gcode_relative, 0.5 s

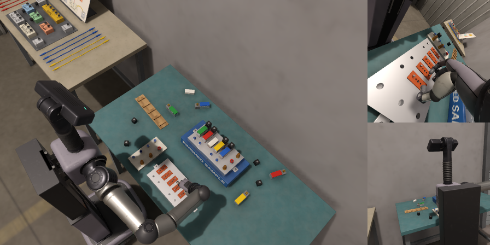R 370 -334 910, 0 1 -100, -9 100 1, 21, tips 14 16 91, 14 62 92, 6 36 62, -8 34 55. Base. Camera 65 -663 2323, 33 39 -86, 81 -59 4

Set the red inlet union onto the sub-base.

G91 G1 X-0.2 Y-0.5 Z0.1 A0.0 B0.0 C0.0 S35.1
M100 (thumb) 0.0 -13.3 12.1
M100 (index) -2.1 16.2 12.3
